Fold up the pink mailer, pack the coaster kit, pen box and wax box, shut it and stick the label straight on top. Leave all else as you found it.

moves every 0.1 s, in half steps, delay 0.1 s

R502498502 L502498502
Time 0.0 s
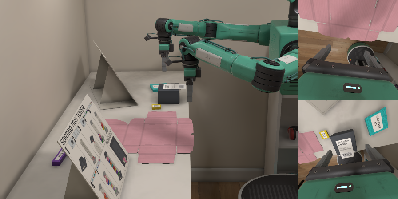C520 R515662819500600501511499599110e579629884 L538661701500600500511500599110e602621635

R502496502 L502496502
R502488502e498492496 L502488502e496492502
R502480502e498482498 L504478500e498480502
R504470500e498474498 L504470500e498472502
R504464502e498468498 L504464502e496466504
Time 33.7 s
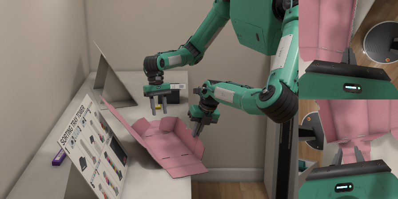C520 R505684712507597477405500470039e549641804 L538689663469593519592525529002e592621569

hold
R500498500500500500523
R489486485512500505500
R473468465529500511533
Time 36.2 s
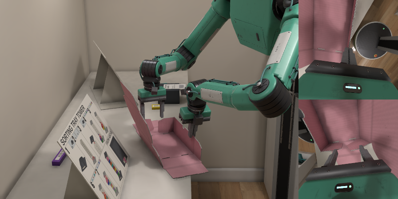C520 R498686703498600499404498470071e538642786 L535689662490596526595502530002e586617569

R517520508
R514520503
R511518495
R514518483502498496506
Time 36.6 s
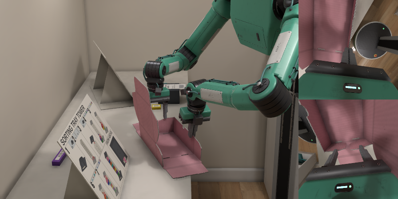C520 R501687704498600499404498470070e540643788 L535689662490596526596502530002e586617569

R516518473
R514518473
R510518483
hold
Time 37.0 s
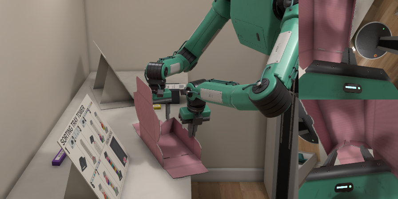C520 R503687699499600500405499470076e539644784 L534689661489596526595502530002e586617569

hold
hold
L504510498498502496516
hold
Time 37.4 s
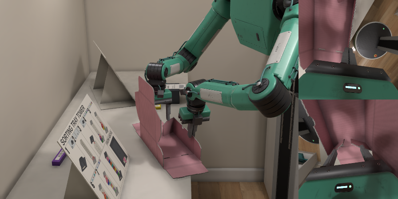C520 R503687698500600500405500469076e539644783 L534689661489596526595502530002e586617569

hold
R502514502
L500484496
L503460488
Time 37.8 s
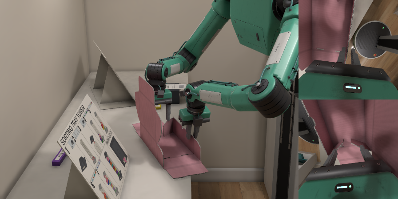C520 R503687698499600500405499469075e539644783 L535690661491596526596501529018e586617569

L516458475512500505489
L540482457535498511500
L553510445549498514494
L544528438549498516500
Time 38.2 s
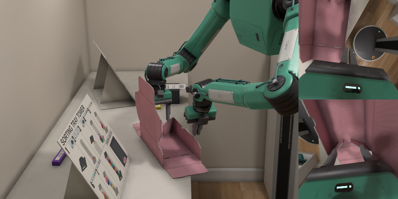C520 R503687698499600500405499469075e539644783 L540684655487591540595501530000e596613561

L527550444541498514500
L512574453533498511500
L492576459523498508500
L461544466508498503500
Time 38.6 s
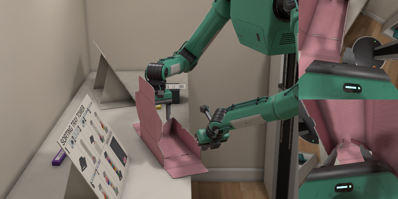C520 R503687698499600500405499470076e539644783 L545696643479574563595501531000e615609553

L435512482494500497500e455508512
L421496503486502495500e428502518
L424496521484502495500e417504525
L438496543484502495500
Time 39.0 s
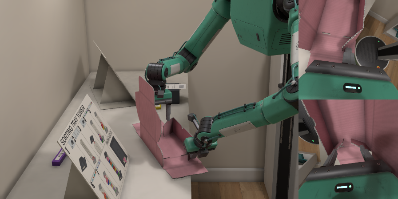C520 R503687698499600500405499470076e539644783 L532699641480577561595500531000e608611556

L455498556485502493500
L472498562487506487500
L488498561491508485500
L505500559493508485500
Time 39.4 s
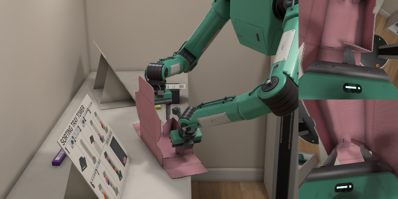C520 R503687698499600500405499470076e539644783 L523699652488584554596496528000e592613563

L516500550493506489500
L520500540493504491500
L518498528493502493500
hold
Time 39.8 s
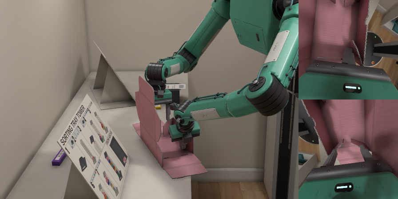C520 R503687698499600500405499470076e539644783 L526699661496587549596490525000e584615569

L499498492502500502500
L482500456505496509500
L480500428509494515500
L502500412512492519500e569480450
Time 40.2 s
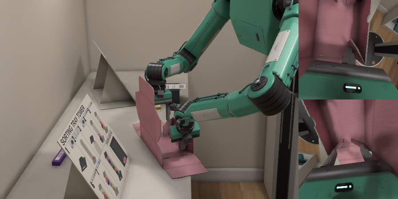C520 R503687698499600499405499470076e539644783 L524699656493586550596493526000e585615568

L524494410513484511500
L524480418513468489500
L512468429515456469500
L501468440518452461500
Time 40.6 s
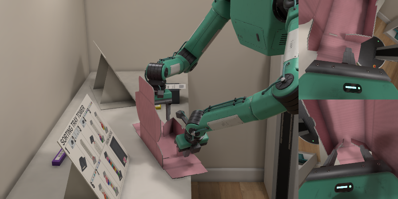C520 R503687698499600500405499470076e539644783 L527697638484581556591490541000e600610558

L493472445518450461500
L486478453516450461500
L475482462516450461500e496488496
L464488473516452461500e484494503
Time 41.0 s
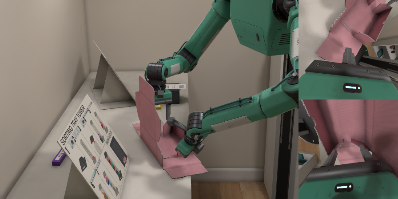C520 R503687698499600500405499470076e539644783 L526691627485578560563461567000e606605554

L448494477518452461500e469508513
L422500479518452461500e452514524
L408502478516452461500
L413502482516452461500
